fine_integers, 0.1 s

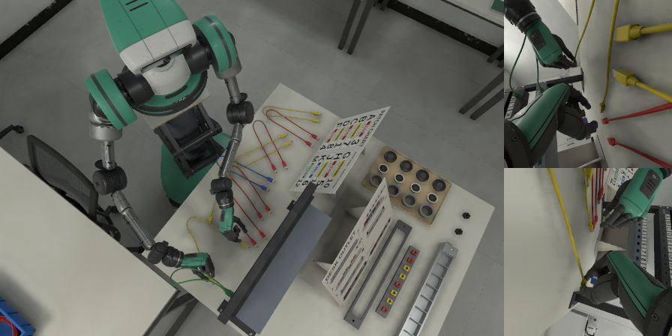R 677 -258 46, 81 -3 -58, 4 100 1, 3, tips 15 33 124, 16 58 126, 6 45 63, -10 41 56, -22 42 51. L 619 -75 48, 75 33 -58, -40 92 0, 15, tips 16 -25 124, 16 -68 125, 6 -43 74, -10 -40 66, -22 -39 60. Base. Camera 812 -153 1310, -30 20 -93, 57 82 0
67693,-25758,4569,475,21948,-143,325,1494,3327,12448,1576,5770,12580,649,4535,6322,-997,4148,5643,-2182,4181,5112,61906,-7517,4772,-4519,21526,2340,1533,1552,-2542,12416,1556,-6822,12548,611,-4328,7441,-997,-4041,6571,-2169,-3861,5980,0,0,0

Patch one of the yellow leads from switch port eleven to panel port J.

67882,-26285,4644,651,21940,-262,0,1597,4247,12154,1687,4889,12302,646,4537,6289,-1011,4231,5609,-2134,4143,5118,62826,-8881,4728,-4519,21529,2310,1545,1582,-2598,12425,1544,-6799,12546,602,-4341,7464,-998,-4041,6572,-2149,-3863,5993,-10,23,-5
